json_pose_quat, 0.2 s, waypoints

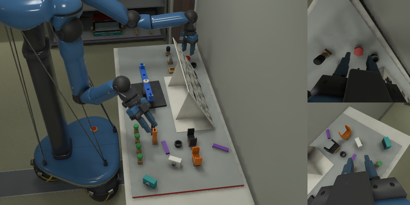R 393 -502 180, 50 -47 -73, -68 -73 0, 33. L 695 148 83, 0 0 -100, 62 -78 0, 47. Base. Camera 257 -1551 1348, 10 71 -70, 99 -13 0
{"right": {"position": [0.393, -0.502, 0.180], "rotation": [0.135, 0.866, -0.342, 0.340], "gripper": 0.033}, "left": {"position": [0.695, 0.148, 0.083], "rotation": [0.001, 0.944, 0.329, 0.001], "gripper": 0.047}, "base": [0.000, 0.000, 0.000]}

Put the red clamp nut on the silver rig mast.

{"right": {"position": [0.393, -0.502, 0.179]}, "left": {"position": [0.695, 0.148, 0.062], "rotation": [0.001, 0.942, 0.335, 0.001]}}
